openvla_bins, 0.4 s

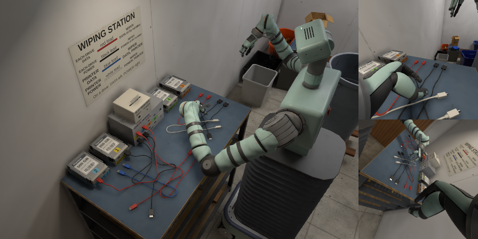R 365 -362 1612, -9 58 81, -85 38 -37, 8, tips 13 25 105, 13 54 105, 5 36 62. L 134 -43 1501, 60 43 68, 27 69 -67, 10, tips 13 -23 104, 13 -55 106, 6 -36 62. Base. Camera 1132, 0 -70 -71

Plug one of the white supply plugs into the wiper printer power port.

128 128 128 128 128 128 25 128 128 128 128 128 128 128 128 128 132 142 145 127 145 149 34 128 128 128 128 128 128 128 128 128 128 128 128
